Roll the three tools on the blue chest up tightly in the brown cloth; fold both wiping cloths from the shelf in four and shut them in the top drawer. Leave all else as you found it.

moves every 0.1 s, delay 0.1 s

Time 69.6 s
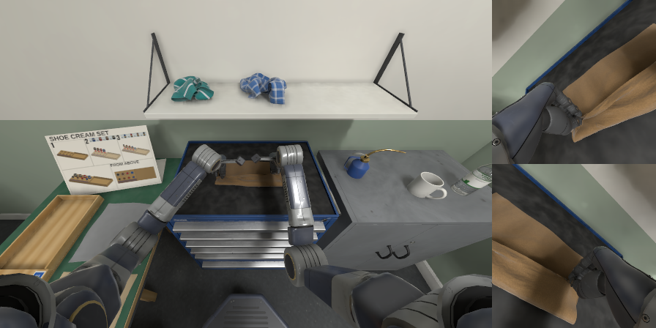C546 R531640372500600500500500600000t513549620i517555625m503552624r487549622l472551609e541626278 L475640369500600500500500400000t515461625i521449626m504450625r487454622l472451609e426617287 E500546

hold
L500501500
L500500499
hold
hold
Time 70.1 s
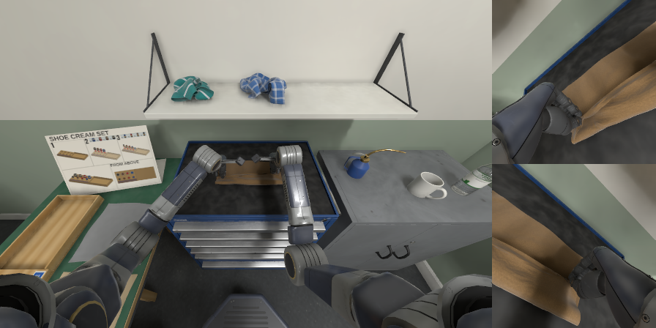C546 R531641373500600500500500600000t513549620i517555625m503552624r487549622l472551609e541626278 L475642370500600500500500400000t515461625i521449626m504450625r487454622l472451609e427617287 E500546

hold
hold
hold
hold
hold
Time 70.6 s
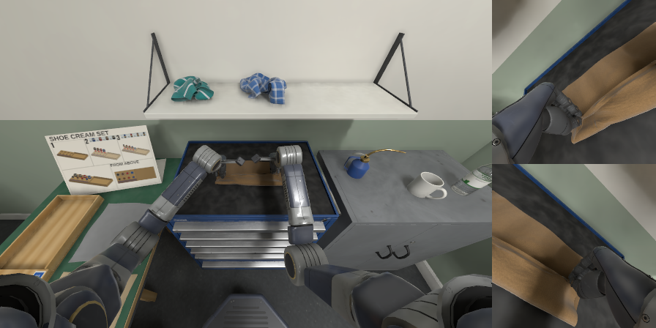C546 R531641373500600500500500600000t513549620i517555625m503552624r487549622l472551609e541626278 L475642370500600500500500400000t515461625i521449626m504450625r487454622l472451609e427617287 E500546

hold
hold
hold
hold
R500500499
R500502499 L500501500
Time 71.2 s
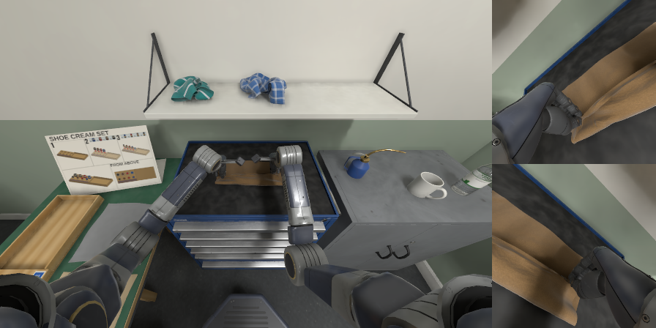C546 R531641373500600500500500600000t513549620i517555625m503552624r487549622l472551609e541626278 L475642370500600500500500400000t515461625i521449626m504450625r487454622l472451609e427617287 E500546

R501504500 L500503501
R501505500 L500504501
R501505500 L500504501
hold
hold
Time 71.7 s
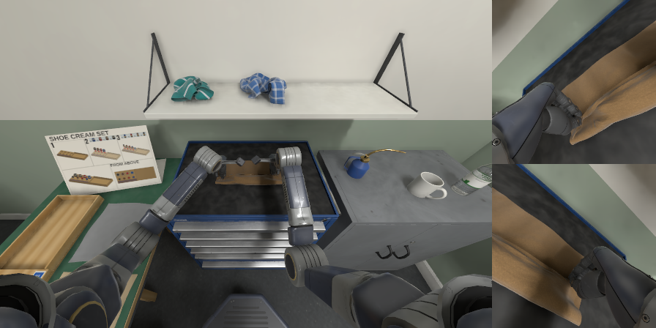C546 R531644374500600500500500600000t513549620i517555625m503552624r487549622l472551609e541626278 L475644371500600500500500400000t515461625i521449626m504450625r487454622l472451609e427617287 E500546

R500500499
hold
hold
L500500499
hold
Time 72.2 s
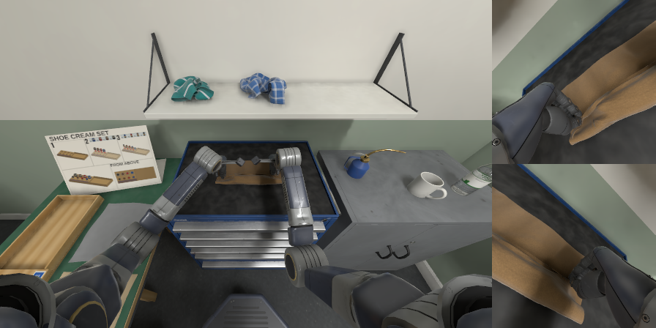C546 R531644374500600500500500600000t513549620i517555625m503552624r487549622l472551609e541626278 L475644371500600500500500400000t515461625i521449626m504450625r487454622l472451609e427617287 E500546

hold
R501499500t505520489i503482492m501495497r500502500l500502500 L500500500t502482493i499511496m500503498r500498500l500499500
R501499501t503504498i503493497m501503500r500508500l498508500 L500500501t501494497i500497500m500495500r499489501l499493501
R500499502t502484503i501509500m501512501r500512500l500516500 L500499502t500508499i500488500m500485500r499485500l499483501
R500499502t501475505i497515501m500513501r500516501l500516500 L500499502t500512500m500487500r500485500l500482500
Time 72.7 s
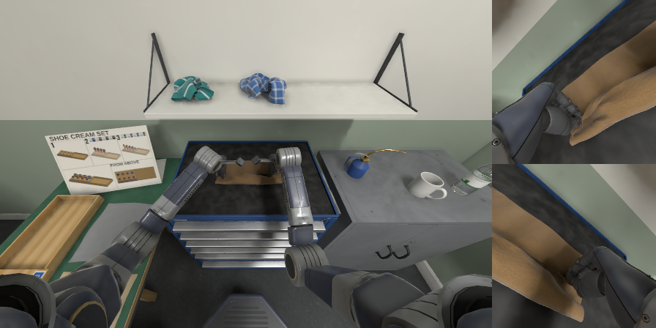C546 R532644374500600500500500600000t514551619i523552624m504553624r487554622l471555609e541626278 L475644372500600500500500400000t515461624i521448626m504448625r487448622l471447610e427617288 E500546

R500499502i499513501m500512501r500511500l502508500 L500499502t500515500i500484498m500487500r501491499l501487499
R500499501r500507500l501505500 L501499501t500508500i500491499r501492500
R500499501 L501499501
R500499502 L501499501m500499500
R500499502 L501498502
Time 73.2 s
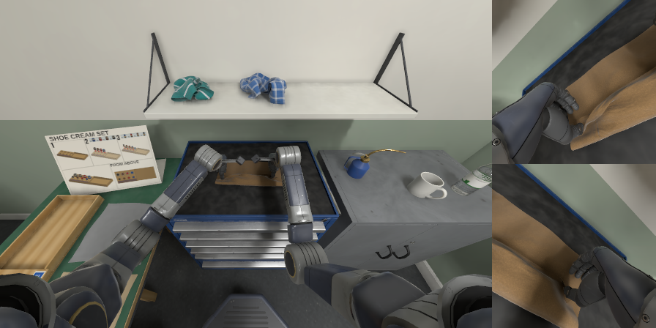C546 R531644376500600500500500600025t515527624i521567625m504567625r487568622l472569610e541625279 L475644373500600500500500400027t515474624i521433625m504432625r488433622l472431609e427616288 E500546

R500499501 L500499502
hold
L500499499
hold
hold
R501493501 L500493501
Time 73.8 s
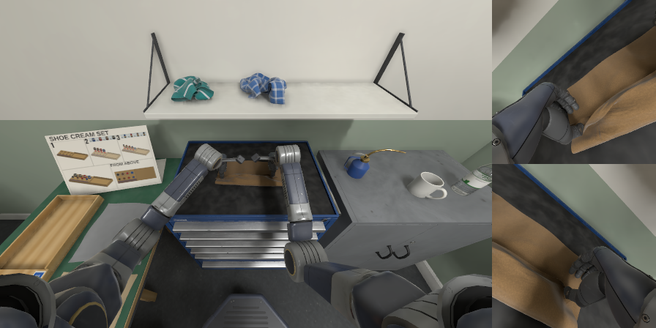C546 R531643376500600500500500600026t515527624i521567625m504567625r487568622l472570610e541625280 L475643374500600500500500400027t515474624i521432625m504432625r488432622l472431609e428616289 E500546

R501486503 L500487503
R501483501 L499484502
R502484498 L499484500
R501484495 L499483499e497491507
R501485493 L499485497e496492507
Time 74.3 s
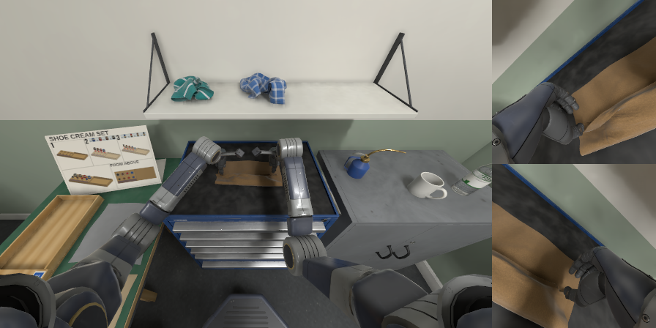C546 R532635377500600501500499600026t515527624i521567625m504567625r487568622l472570610e540623283 L475636375500600500500500400027t515474624i521432625m504432625r488432622l472431609e427612292 E500546

R500491495 L499490498
hold
hold
hold
R501499499
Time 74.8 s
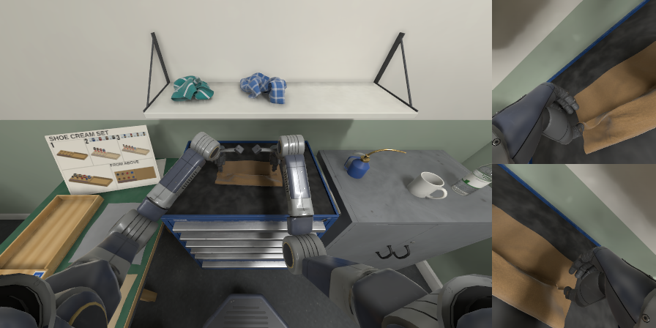C546 R532633376500600500500500600026t515527624i521567625m504567625r487568622l472570610e540622283 L474633375500600500500500400027t515474624i521432625m504432625r488432622l472431609e426611293 E500546

hold
Rt500496500i500504500m500504500r500504500l500504500 Lt500505500i500495500m500495500r500495500l501494500
R500499497500500503500t500487500i500513500m500513500r500511500l500512500 L501499497500501497500t500513500i500487500m500487500r500486500l501487500
R499499495501501506500t500485500i500514500m500514500r500514500l501511500 L502499496501501494500t500514500i500486500m500486500r500486500
R499499494501501507500l501509499 L503499496501501493500
R497498493501501507500l500505499 L504498495501501493500l500496500
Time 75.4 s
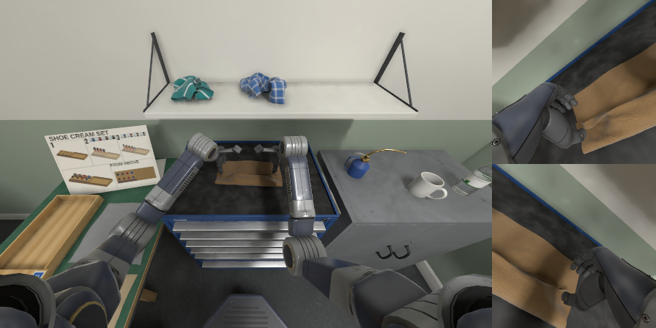C546 R531633374493600501501499600053t515513624i521581625m504581625r487581622l473581610e540623282 L475633374508600501499501400053t515487624i521419625m504418625r488418622l473418609e426613291 E500546

R496499492501501507500 L505499494501501494500
R494499492501500507500 L506500493501501494500
R493500491501500507500 L507499493501501493500
R493499491501501507500 L508499492500501493500
R492500490501501507500 L508499492501501493500
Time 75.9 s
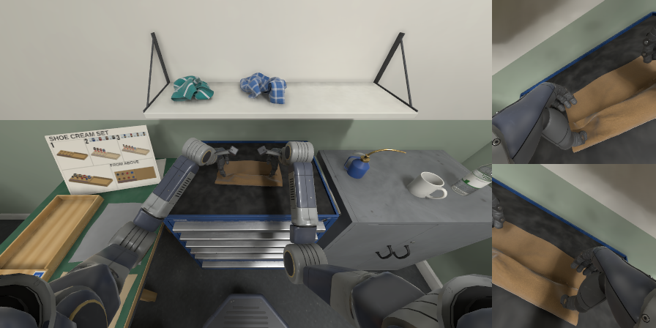C546 R527633370479598503503497600056t515511624i521582625m504582625r487582622l472584609e540626278 L479633371520598502497502400056t515489624i521418625m504417625r488417622l473416609e426617286 E500546

R492500490501501507500 L508500492501501493500
R491501489501501507500 L510500491501501493500
R489501488502500507500 L511501490501501493500
R488503486502500507500 L512503489501501493500
R487505486502501506500 L514505488501501493500
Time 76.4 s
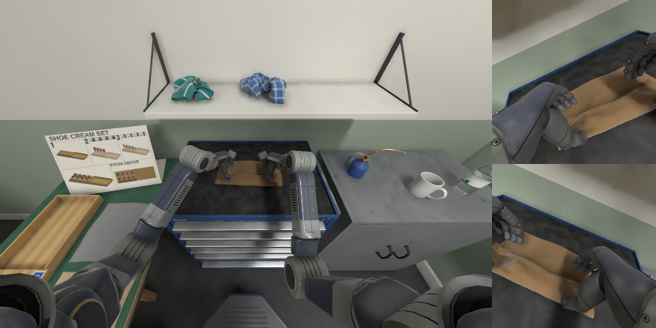C546 R521633365467594507504495600056t515511624i521582625m504582625r487582622l472584609e541630270 L486633366534594503496505400056t515489624i521418625m504417625r488417622l473416609e427622280 E500546

R485506486502501506500 L515506487501501494500
R486505487501500505500 L514505488501501495500
R492503491501500503500 L509503492501501497500
L503501497
hold
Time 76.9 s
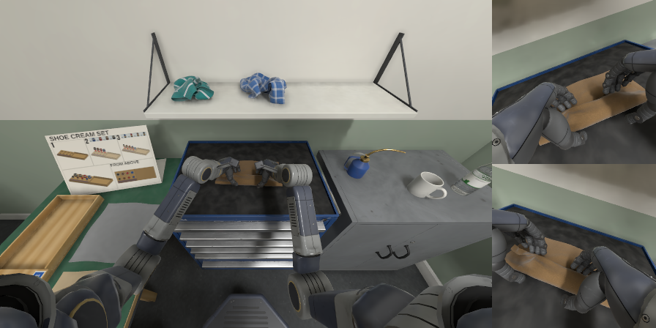C546 R515636360460591509506493600056t515511624i521582625m504582625r487582622l472584609e542633263 L491636362541591504495507400056t515489624i521418625m504417625r488417622l473416609e429626275 E500546

hold
hold
hold
R499503499500500496500 L501503499500499503500
R499506500499500493500 L502506499501499507500
R499505501 L502506500
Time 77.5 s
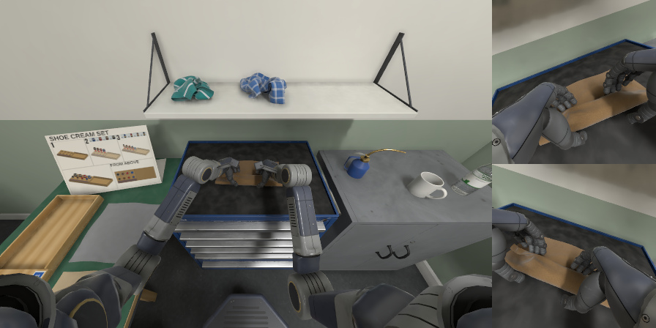C546 R515637360464593509505493600056t515511624i521582625m504582625r487582622l472584609e542633264 L491637362538593505495507400056t515489624i521418625m504417625r488417622l473416609e430626276 E500546

R500504501 L501504501500500502500
R500504502 L501503502
R501503502 L500503502
R501503502 L500504502
R500504502 L500504502
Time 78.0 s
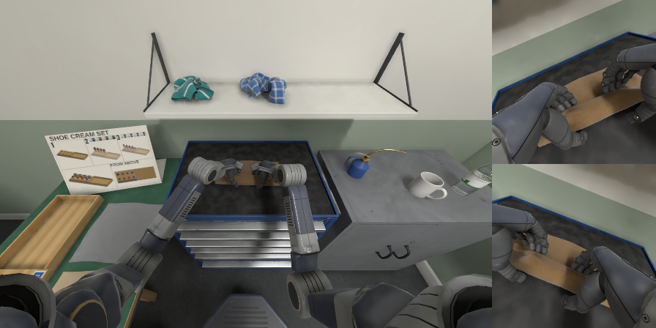C546 R515639361466594508505493600056t515511624i521582625m504582625r487582622l472584609e542632264 L491639364534594505495507400056t515489624i521418625m504417625r488417622l473416609e430626277 E500546

R500505502 L500504502
R501505501 L500504501
R501505500 L501505500
R500505499 L501505499
hold
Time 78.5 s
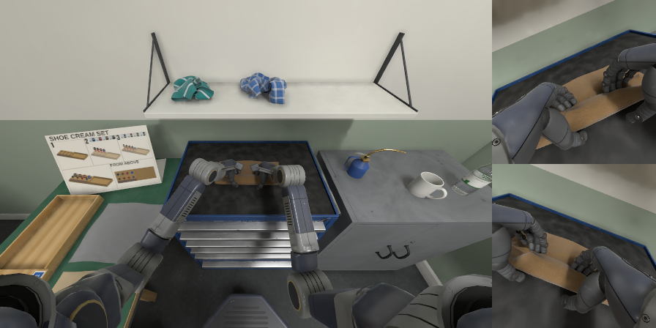C546 R515642363466594508505493600056t515511624i521582625m504582625r487583622l472584609e542633264 L492642365534594505495507400056t515489624i521418625m504417625r488417622l473416609e430626276 E500546

R500501498500500499500
Rm500500501
Rm500500501r500500499
R500500499
hold
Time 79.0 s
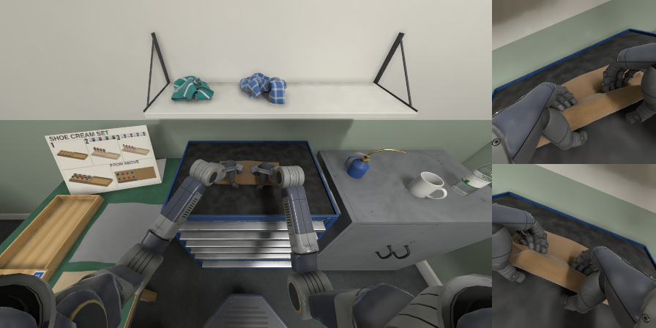C546 R515643363467594508505493600056t515511624i521582625m504583626r487583621l472584609e542633263 L492643365534594505495507400056t515489624i521418625m504417625r488417622l473416609e431626276 E500546

hold
hold
Rr500500501
Rt500505500i500495500m500495500r500495501l500494500 Lt500493500i500505500m500505500r500505500l500504500
R500500500
R500500501t500505500i500495500m500494500r500495500l500494500 L500499500i500505500r500505500l500504500
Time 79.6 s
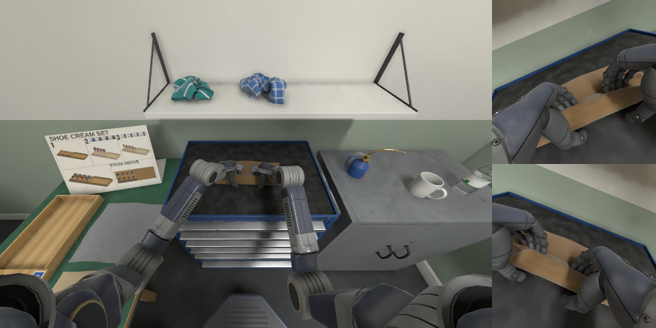C546 R515643363467594508505493600050t515514624i521578625m504580626r487579622l472580609e542633263 L491643365534594505495507400048t515484624i521421625m504420625r488421622l473419609e430626276 E500546

Rt500504500i500495500m500494500r500495500l500494500 Lt500496500i500505500m500505500r500506500l500504500
R500499501t500504500i500495500m500494500r500494500l500494500 Lt500497500i500505500m500505500r500506500l500504500
R500500501t500504500i500495500m500494500r500494500l500494500 L500500499t500497500i500505500r500506499l500504500
Rt500504500i500495500m500494500r500494500l500494500 Lt500497500i500504500m500505500r500506499l500504500
R500500499t500505500i500495500m500494499r500494500l500495500 Lt500497500i500504500m500505500r500506500l500504500
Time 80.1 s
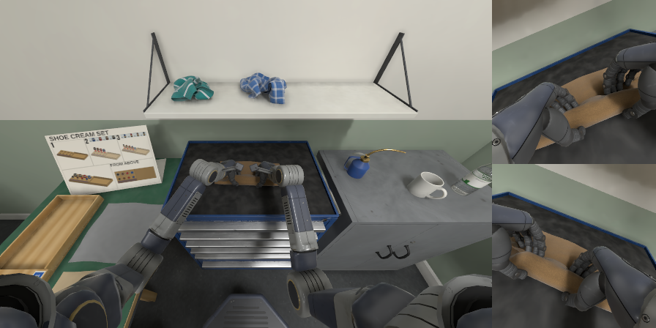C546 R515643364467594508505493600040t515517625i521571625m504574626r487572622l472571609e542632264 L491643365534594505495507400037t515480624i521428625m504426625r488429621l473424609e430626276 E500546

Ri500495500m500493499r500494500l500495500 Lt500496500i500504500m500505500l500504500
Rt500501500i500494500m500498499r500500499l500495500 Li500504500m500505500r500505500l500505500
Ri500493500m500501500l500495500 Lt500496500i500504500m500505500r500506500l500505500
Ri500493500l500495500 Lt500495500i500505500m500506500r500506500l500505500
Rt500508499i499496499m500498500r500499500l501500500 Lt500494500i500505500m500506500r500506500l500505500
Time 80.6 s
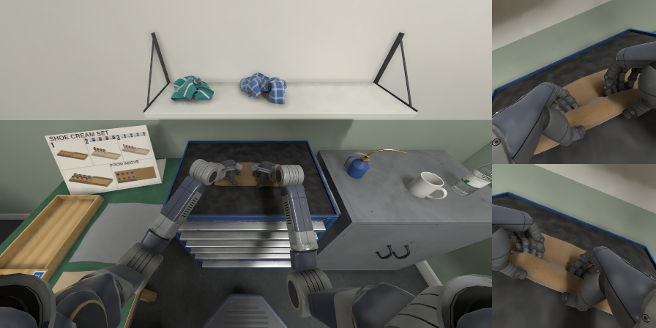C546 R515643364467594508505493600039t515515625i522567627m504572625r487571621l472563609e542632264 L491643365534594505495507400032t515479625i521433626m504431626r488436622l473432609e430626276 E500546

Rt500514498i499495498m500495499r500499500l500501500 Lt500499500i500506500m500506500r500506499l500505500
Rt501516498i499494498 Li500507499m500506499r500507499l500505500
Rt501516498i500492498r500499500 Li500507499m500507499r500506499l500505500
Rt502516498i500492498 Li500508499m500507499r500506500l500505500
Rt502516497i500490497m500495499 Lr500506500l500506500
